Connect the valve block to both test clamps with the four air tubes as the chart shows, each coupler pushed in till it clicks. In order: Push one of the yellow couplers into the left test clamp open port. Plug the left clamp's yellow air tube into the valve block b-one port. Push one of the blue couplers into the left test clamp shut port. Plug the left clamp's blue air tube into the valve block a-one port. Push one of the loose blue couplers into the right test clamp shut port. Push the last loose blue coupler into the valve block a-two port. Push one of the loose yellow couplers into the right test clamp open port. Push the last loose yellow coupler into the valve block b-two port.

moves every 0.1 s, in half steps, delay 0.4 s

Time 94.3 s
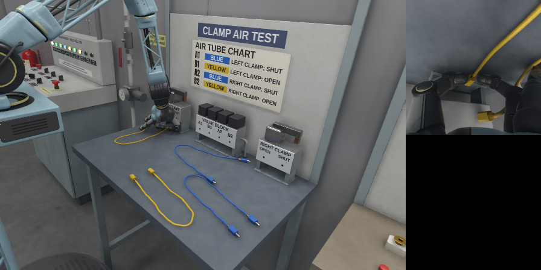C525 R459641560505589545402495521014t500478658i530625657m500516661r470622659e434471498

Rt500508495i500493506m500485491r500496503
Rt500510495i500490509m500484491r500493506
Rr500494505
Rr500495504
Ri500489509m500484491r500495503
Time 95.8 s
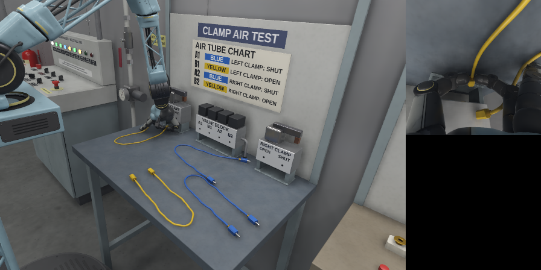C525 R458639556503589545402493520008t500481658i530613667m500512661r470602673e436468493

R520446459498518500500m500480487
R539474452498530500500t500514492m500479486r500497501
R549500451496536502500
R551518455496538502500
R550536461496538500500
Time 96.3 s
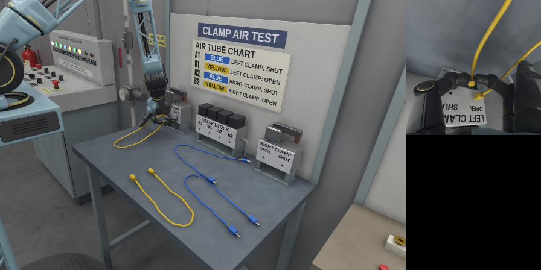C525 R457625547505590544403495523008t500481659i530604673m500512661r470598675e431454483

R542550474496536498500
R533560486496530498500
R525560491498522500500
R514550495
R504538498500504498500
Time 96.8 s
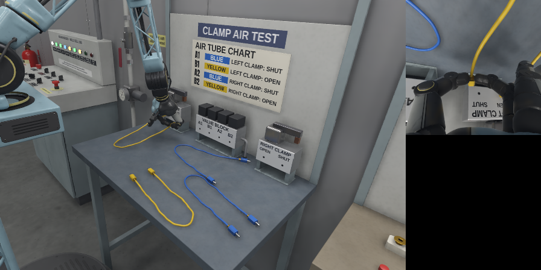C525 R469628535517591538415494553008t500481659i530604673m500512661r470596676e428457490

R500520500
hold
R496514504
hold
Rt500511494i500502499m500484490r500499500
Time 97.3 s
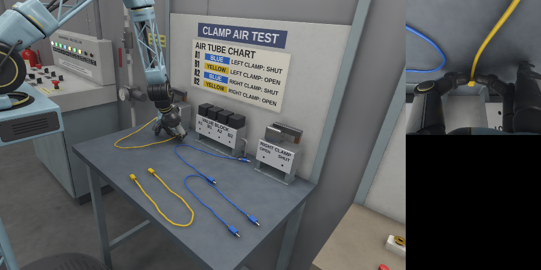C525 R474639533521591536423493564008t500481659i530608670m500512661r470596676e432465496

Rt500504498i500501500m500494497
Rt500499500m500501500r500501500
Ri500499501r500501500
Rt500498500i500496503
Ri500497502m500502500
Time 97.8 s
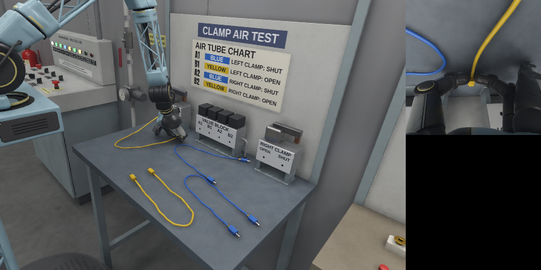C525 R474640533520591536423491563008t500481659i530609670m500512661r470595676e433466495

Rt500496500i500498501m500504500
Rt500494500i500503498m500508500r500509495
Rt500492500i500507495m500510499r500517490
Rt500493500i500515489m500510499r500519489
Rt500496499i500514489r500518488
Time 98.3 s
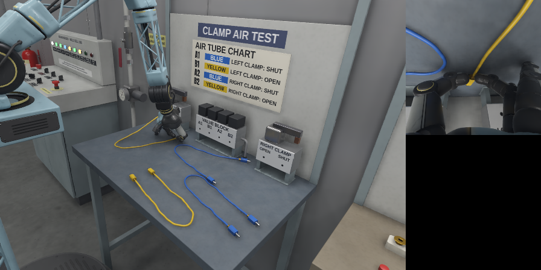C525 R474640533520591536423492563011t500479659i530609670m500513661r470596676e433466495

Rt500499499i500511491r500513490
Rt500501500i500508493r500508493
Rt500501500i500508492r500505496
Ri500505495
Ri500499500
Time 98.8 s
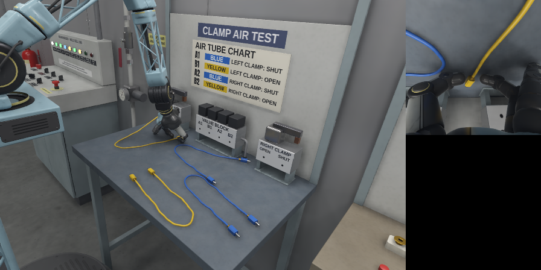C525 R474641533521591535423493564030t500471658i530621660m500525660r470618663e430467498

Ri500497503
Ri500497503
hold
R502500500m500499499
R508500504500496500500r500500499
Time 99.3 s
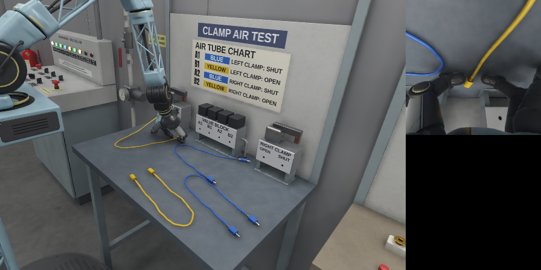C525 R473641533523591534423495564030t500472658i530627655m500526660r470624657e428467500

R516502509500492500500m500499500
R517504511500492500500r500501499
R514506509500494500500
hold
Rt500500501
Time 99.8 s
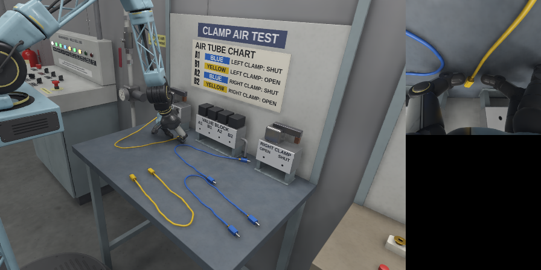C525 R475641534522591535422496562030t500472658i530625656m500525660r470623658e430468499

Ri500498502
Rt500502501m500496500
Rt500504501m500495500
Rm500495500
Rt500504501m500495500
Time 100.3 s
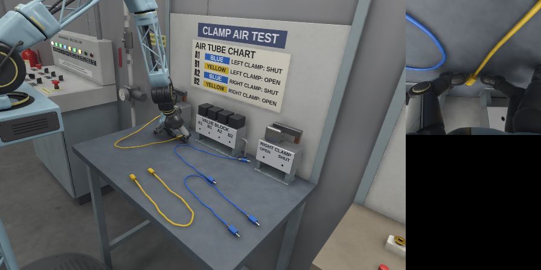C525 R477642535521591535420496559028t500473657i530626655m500525660r470625657e432468498

Rm500495500
Rt500503501m500495500
Rt500499500m500499500
Rt500501498i500497502m500496497r500498502
Rt500505497i500494505m500491494r500493506
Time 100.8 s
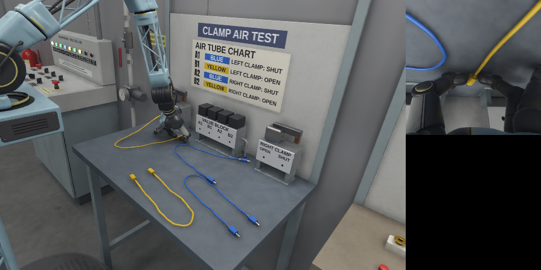C525 R477642535521591535420496559017t500477658i530626656m500518660r470625657e432468497

Rt500508496i500493506m500487492
Ri500493506m500489495r500493506
Rt500508497i500493506m500489496r500492506
Ri500493506r500492506
Rt500509496i500493506r500492506
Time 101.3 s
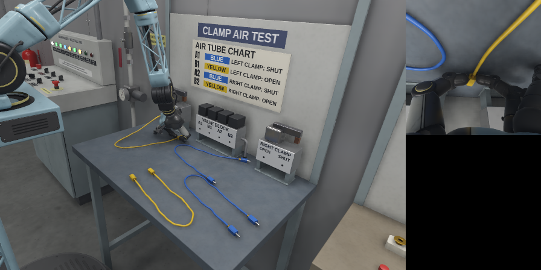C525 R477642535521591536420495559012t500479657i530625656m500514658r470620661e433468497

Ri500493506m500488495r500492505
R502496500t500514493m500481490
R502484500t500517491i500493506m500476486r500497502
R506466492498500498500t500517490i500492506m500476485r500496502
R515446481t500517491i500492506m500476486r500495503
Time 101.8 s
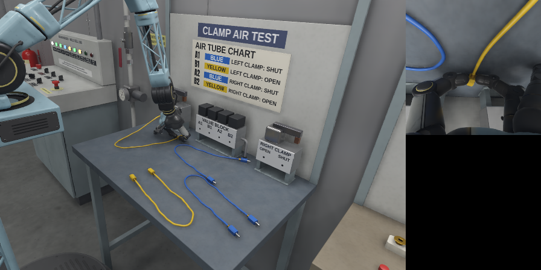C525 R477642536520591536420495559011t500479657i530624658m500514659r470610669e433468497

R528436466498500500500t500513493i500492506m500481490
R541434450496500500500t500510495i500492505m500486493r500494503
R550448433t500511494i500492505m500484492r500496502
R551470421496500500500t500513493i500492505m500481490r500498501
R551490413t500514492i500492505m500478488r500498500
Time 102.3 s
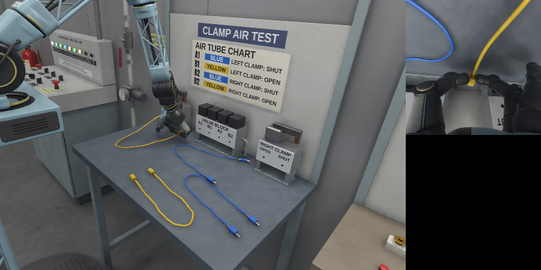C525 R480632532521591535420496559010t500481658i530613666m500514659r470602673e433460487

R553500417498500500500t500516490i500492505m500476485r500499500
R556502433498500498500i500494503m500477486r500498501
R558506463498500500500t500514492m500479488r500496501
R545506489498500500500t500510494i500497501m500484492r500495502
R528502496t500509495i500497501m500486493
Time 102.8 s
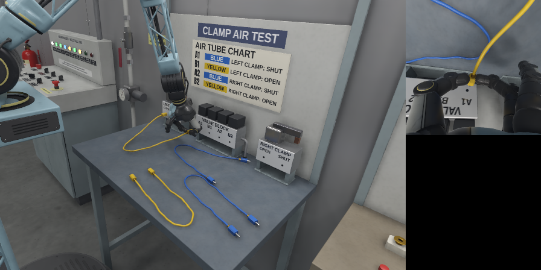C525 R493625512522592532420499559010t500480658i530601674m500514660r470597675e443454464

Rt500511493i500497501m500484491r500499500
Rt500509495i500497501m500488494
Rr500501500
hold
R504500504500498500500r500501500
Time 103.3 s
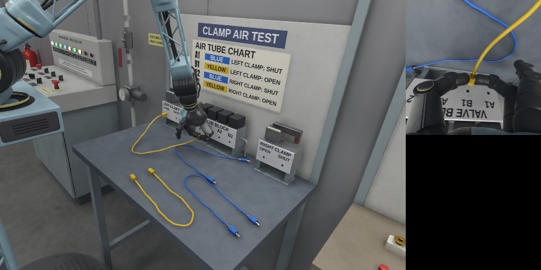C525 R502625507522593531420500559010t500480658i530595676m500514660r470592677e451457452

R511498511498496500500
R519496513498494502500
R521496515498492502500i500501499r500501499e545532420
R523496515m500486493e536532438
R517498517500496502500i500501500m500487494e524524465
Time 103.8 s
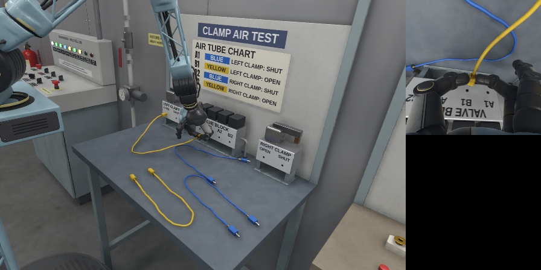C525 R503625508522593530419500558010t500480658i530593677m500514660r470594677e453458449

R511498515e515516481
R509498511e508510492
R508500508t500510494m500486493e506508496
R507500510t500512493m500484491e504506500
R508500508t500513492m500481489e504506498
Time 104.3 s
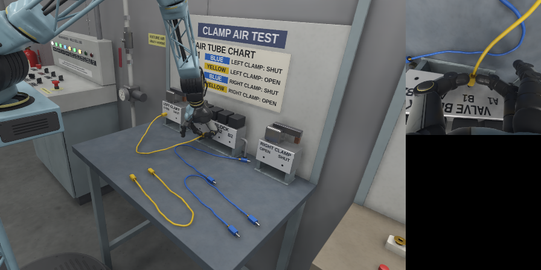C525 R507625512519594530417500555011t500480658i530595676m500514660r470594676e460464436

R507500510t500515491m500478487e504506500
R507500512t500516490m500476485e506508498
R509498515t500517489m500474483e506508498
R509498515e506508498
R511498515e506508498
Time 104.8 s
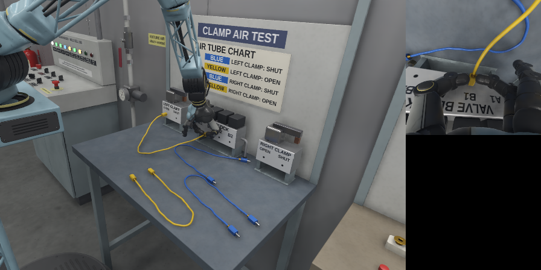C525 R509625513519593530417500555010t500481658i530594677m500514660r470594676e461466435

R511498515e506508498
Rt500517490m500473482e504506498
Re504506498
Re504506498
Re504506498
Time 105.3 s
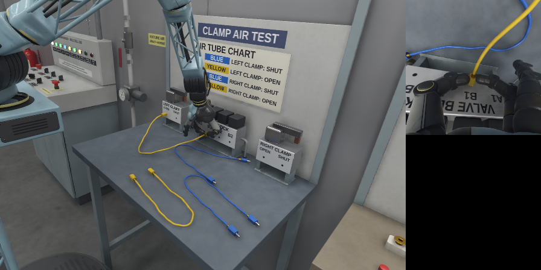C525 R510625514519594530417500555010t500481657i530594677m500514660r470594676e462467435

Re504506498
Re504506498
R507498512e504506498
R505498510e504504498
R502498506e502500498
R498498504e500498498
R496498502e498498498
R496498500e498500498
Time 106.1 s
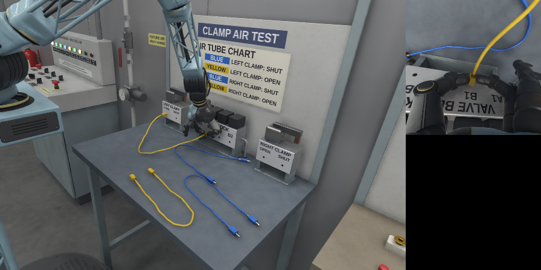C525 R510625514520593530417500555010t500481657i530594677m500514660r470594676e462467435

Re500500496
Re502502496
Re502502498
Re500500498
Re500500498
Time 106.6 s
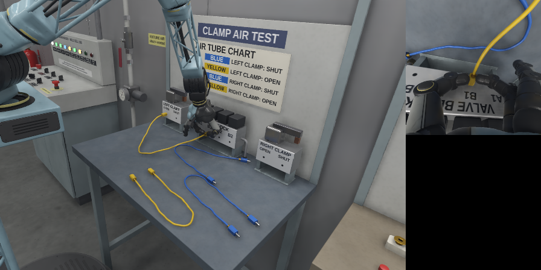C525 R510625514520593530417500555010t500481658i530594677m500514660r470594676e461466436

Rt500513492m500479487e500500498
Rt500505498m500492497e500500498
R498500502t500499500m500499500e500502498
Rm500501500e500502498
Rt500499499e500500498
Rt500499499m500501499e502500496
Rt500497499m500502499
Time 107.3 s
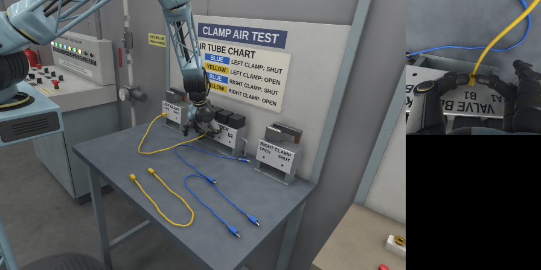C525 R509624514520593530417500555010t500480658i530594677m500514660r470594676e462466435

Rt500493500i500510495m500508499r500510495
Rt500493500i500517491m500509500r500520489
Rt500497500i500521487m500506500r500520489
Rt500501500i500519487r500516490
Rt500502500i500513490r500512491
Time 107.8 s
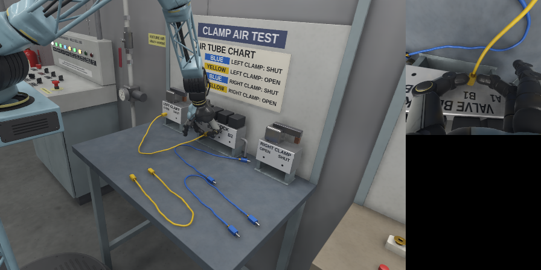C525 R509625514519593530417500555016t500477657i530594677m500517660r470595676e462467435

Ri500509493r500509493
R500498500i500505496
Ri500503497r500503497
hold
R500496500i500501499r500501499
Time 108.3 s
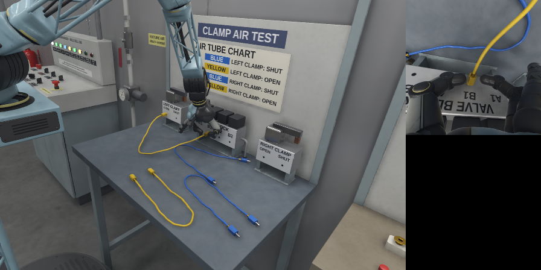C525 R509625514519593530416500555026t500474657i530620661m500524660r470620661e462467435

R497476490500502500500i500504496
R491458473500506498500t500498500m500502500
R501460444500518498500t500497500i500504496m500503500
R517478421502530500500i500504496
R529494406502538500500
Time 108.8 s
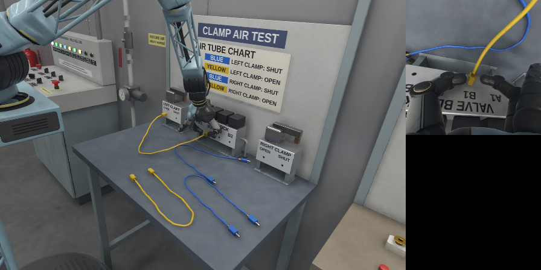C525 R509624514519593530416500555026t500474657i530621660m500524660r470624657e461465434

R534504400502538498500
R530506404502538498500
R531506404502540498500
R534508400502540498500
R534508402500540496500
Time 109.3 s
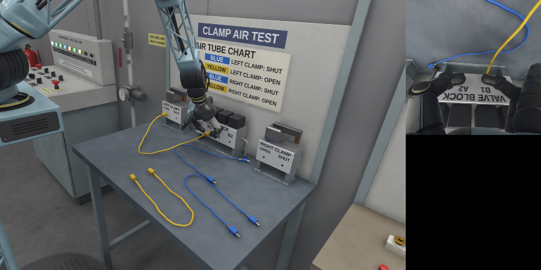C525 R513617496527593526431499572032t500472658i530622659m500527660r470625657e452454436

R532506402500540496500
R531506404500540496500
R534508402500538496500
R533508404500538496500
R533508404498540496500
